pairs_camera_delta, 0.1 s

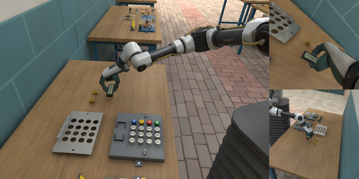R -119 -4 949, -3 81 58, -100 -6 4, 25, tips 15 26 124, 24 66 125, 6 67 125, -10 40 61, -21 39 55. Base. Camera 608, 2 -82 -58

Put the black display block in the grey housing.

position x=+13 y=+20 z=-48 rotation rx=-0.2 ry=+0.1 rz=-0.1 grip=-14 thumb thumb_x=+1 thumb_y=+14 thumb_z=-4 index index_x=-1 index_y=-8 index_z=-2 middle middle_x=+0 middle_y=-6 middle_z=-2 ring ring_x=+0 ring_y=+1 ring_z=-3 little little_x=+0 little_y=+0 little_z=-2 | base forward=+0 left=+0 turn_left=+0.0
